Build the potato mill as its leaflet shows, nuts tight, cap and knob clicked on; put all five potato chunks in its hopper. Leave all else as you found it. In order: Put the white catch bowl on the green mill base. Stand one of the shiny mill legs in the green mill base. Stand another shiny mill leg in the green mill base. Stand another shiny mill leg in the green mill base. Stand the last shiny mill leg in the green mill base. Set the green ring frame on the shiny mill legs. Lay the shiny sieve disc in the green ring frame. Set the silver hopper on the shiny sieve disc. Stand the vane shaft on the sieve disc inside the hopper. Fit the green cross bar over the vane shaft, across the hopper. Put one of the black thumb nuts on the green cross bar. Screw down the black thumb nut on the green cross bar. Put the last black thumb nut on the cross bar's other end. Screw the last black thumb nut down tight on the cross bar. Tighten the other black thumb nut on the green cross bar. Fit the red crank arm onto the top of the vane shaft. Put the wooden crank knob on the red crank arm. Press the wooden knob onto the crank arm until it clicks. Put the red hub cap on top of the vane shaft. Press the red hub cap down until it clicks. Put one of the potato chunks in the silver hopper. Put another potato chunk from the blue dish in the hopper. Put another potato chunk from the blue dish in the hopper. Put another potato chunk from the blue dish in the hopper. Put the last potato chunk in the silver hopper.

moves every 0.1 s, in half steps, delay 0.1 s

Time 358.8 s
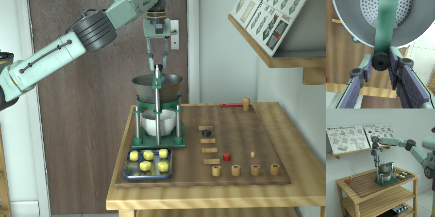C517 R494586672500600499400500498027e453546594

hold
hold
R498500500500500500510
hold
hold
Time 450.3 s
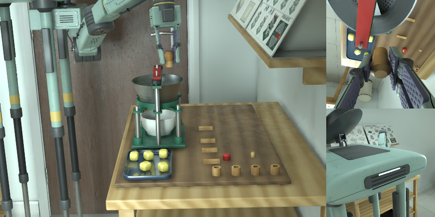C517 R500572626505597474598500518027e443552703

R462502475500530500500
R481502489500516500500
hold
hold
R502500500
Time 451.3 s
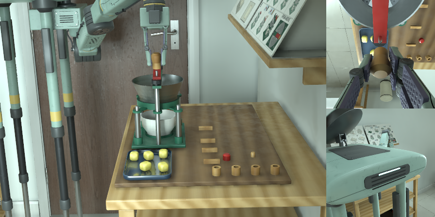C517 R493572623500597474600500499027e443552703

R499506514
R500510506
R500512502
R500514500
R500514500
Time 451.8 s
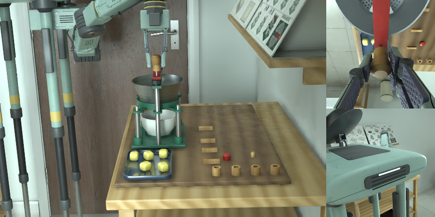C517 R493575626499596473600500499027e435554700

hold
R500502500
hold
hold
R500510502
R500518502500500500512
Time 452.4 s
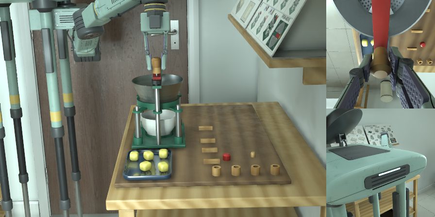C517 R493576626499596474600500499027e434555700

R500514500
R500506500
hold
hold
hold
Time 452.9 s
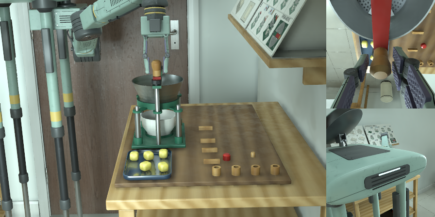C517 R493579626499596474600500499039e432556699

R500498500
R500484500
R500470502
R502460504
R500456502
R500462502e527488512
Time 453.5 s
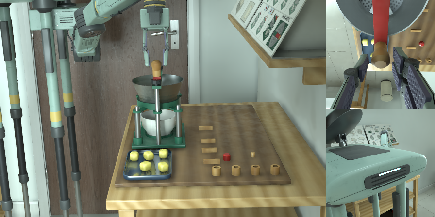C517 R493572627500596474600500500039e436553701

R500474502500500500461e526494508
R500488498506500500500e539494515
R500496496510500499500e570488527
R500500500512500499500
R500502502
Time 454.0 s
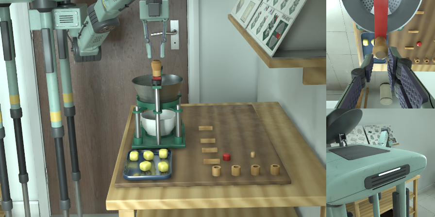C517 R493568626501598479600499500019e447550705

hold
R500510496e477504482
R502518498e454512469
R500522500e450518469
R498522500
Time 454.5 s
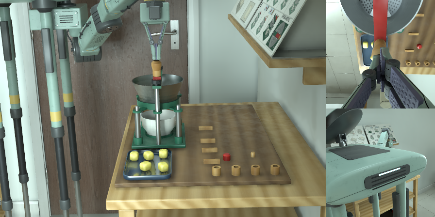C517 R493570627500598480600500500000e449551706

R500528498502500500500
R500534498
hold
R500536496
hold
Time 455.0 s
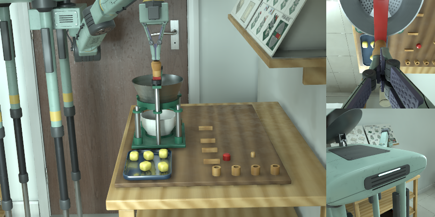C517 R493570627501598479600499500000e444552703

hold
R500516494504500500500
R500500498506500496532
R496500506507500486500
R487502517506498474500
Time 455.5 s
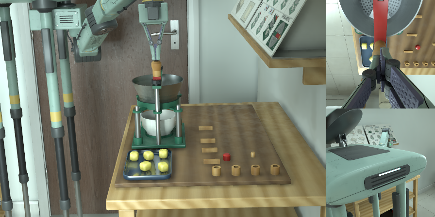C517 R493569628505598482600494500006e442552703

R478504525508498466500
R478490535515496461500
R483474543521496459500
R497460544520496473500
R515456541517496491500
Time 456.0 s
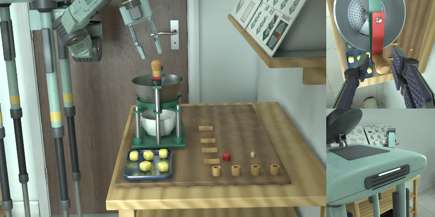C517 R488567636534594493594466500038e419559697

R532468534510496505500
R531484522503498510500
R519494511
hold
hold
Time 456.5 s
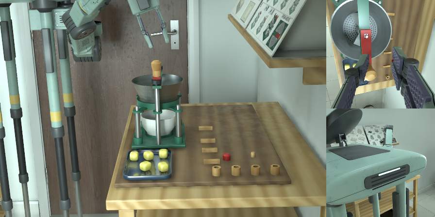C517 R494561642531595499595469500038e427554699

hold
hold
R500502500
hold
R500502500
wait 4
Re510512495
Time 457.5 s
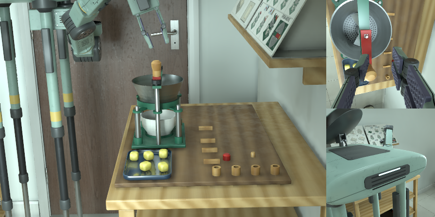C517 R494561642531595499595469500038e426554699

Re515520491
hold
hold
R500500500
hold
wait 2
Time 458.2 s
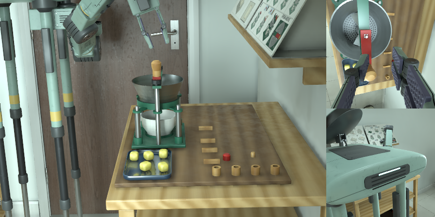C517 R494561642531595499595469500038e428557698

hold
B500497500
B500493500
B500489500
B500485500
B500480500
B500477499
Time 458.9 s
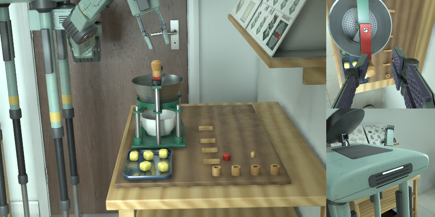C517 R494561638531595499595469500038e428557694

B500473499
B500470500
B500468500
B500465500
B500462499
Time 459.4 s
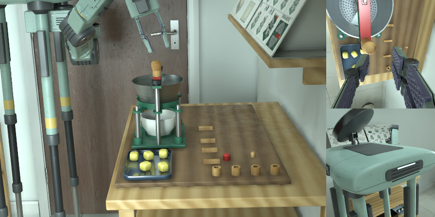C517 R494561623531595499595469500038e428557679

B500459499
B500458500
B500457500
B500457500
B500455499
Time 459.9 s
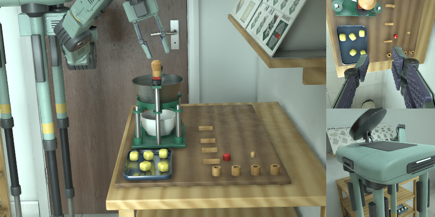C517 R494561601531595499595469500038e428557657

B500455499
B500455499
B500455500
B500457500
B500458500
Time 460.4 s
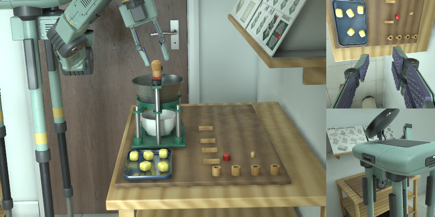C517 R493561577531595499595469500038e427556633

B500459499
B500461499
B500464499
B500467500
B500470500
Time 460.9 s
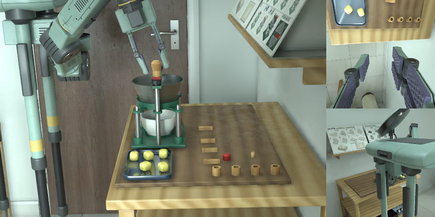C517 R493561555531595499595469499038e427557611

B500472500
B500475500
B500480500
B500484500
B500488500
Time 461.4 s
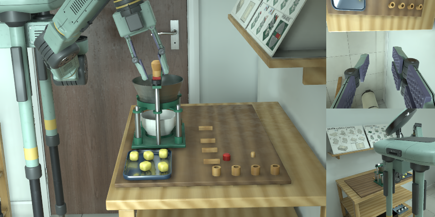C517 R493561541531595499595469499038e427557597

B500492500
B500496499
B499497500
B497495500
B495489500
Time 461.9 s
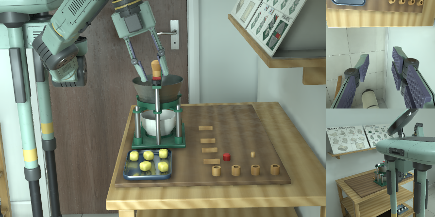C517 R492561537531595499595469499038e427557593

B493483500
B490478500
B488474500
B486470501
B485466501
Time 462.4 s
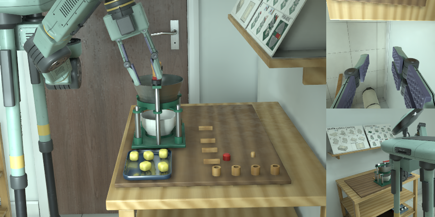C517 R488561528531595499595469499038e422557584

B483462501
B482460500
B481458500
B481458500
B480458501
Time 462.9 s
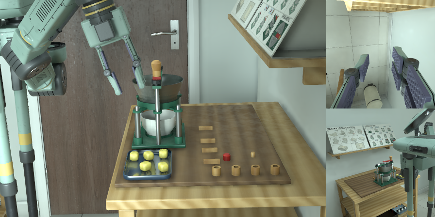C517 R479561508531595499595469500038e413557564

B480457501
B481458501
B482459500
B483461500
B484465500
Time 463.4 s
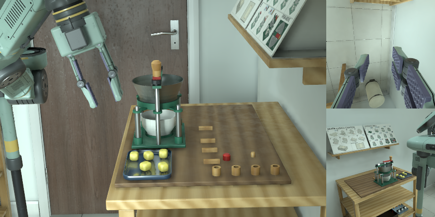C517 R469561486531595499595469500038e403557542

B485469501
B487473501
B490478500
B492482500
B494487500
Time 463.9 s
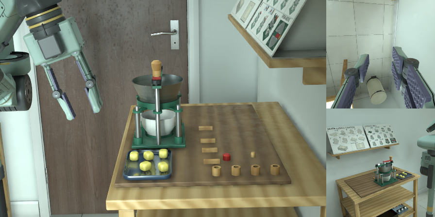C517 R461561470531595499595469500038e395557526

B497492500
hold
hold
R500500500
hold
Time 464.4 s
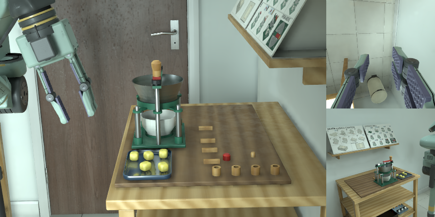C517 R460561466531595499595469500038e394557522

hold
hold
hold
R511508521500494502500e486502499
R523520544500488502500e476508492
R536530564500480504500e470512494
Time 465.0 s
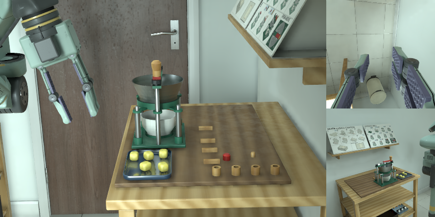C517 R462562469530595500595470503038e393557522

R545538581500476506500e474510496
R548546591500474506500e480506497
R548546591500472506500e492514495
R552546594500472506500e504520494
R552544592500472506500e516516495
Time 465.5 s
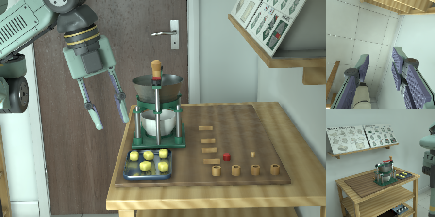C517 R473573491525597504594475525038e387559521

R552544594500472506500e516500501
R548544591500474506500e520498501
R550544591498474504500e528506500
R550544591498472504500
R550544591498472506500
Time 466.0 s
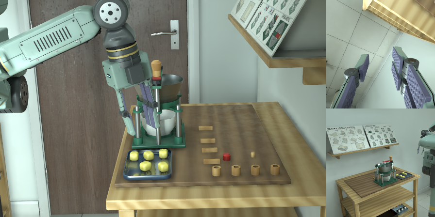C517 R487585515518598507586481547038e392561520

R550544591498474506500
R550544591498474504500
R550544591498472504500
R548544589496474504500
R548544589496474504500
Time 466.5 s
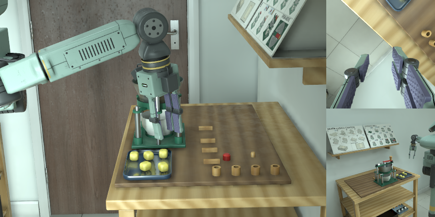C517 R500597540511599508572487568038e407565521

R548544589498474506500
R550544589498472506500
R550544589496474504500
R550544591496474502500
R548544589496474502500
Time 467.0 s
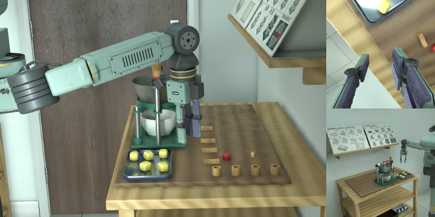C517 R513609564504600506554493584038e426568528

R550546591494472502500
R552546592494472502500
R550542589494474502500
R545540583496476502500
R538538571496480502500
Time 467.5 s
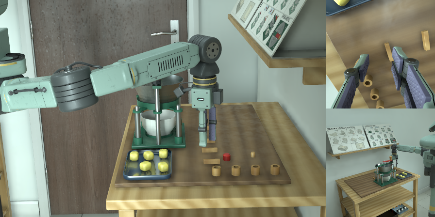C517 R527621588501600501532499595038e447572541

R525536546498486500500
R513534521
R504520504500498498500
hold
R500500500
